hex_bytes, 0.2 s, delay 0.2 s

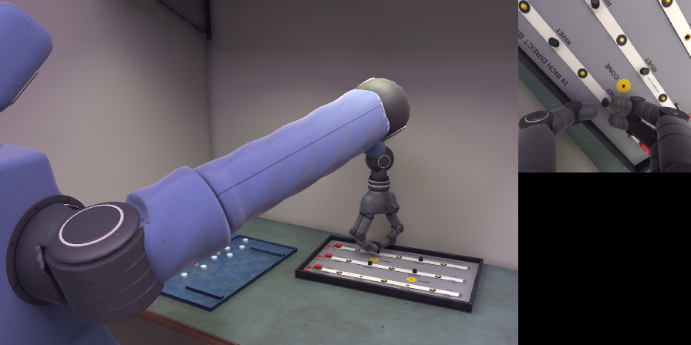R 320 608 1388, 0 100 -1, -94 0 -33, 15, tips 0 -20 158, 15 18 160, -15 17 160. Base. Camera 635, -1 26 97, 100 3 0

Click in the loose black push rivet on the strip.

82C84B81E800800800E5B800800800800800800800800800800800800
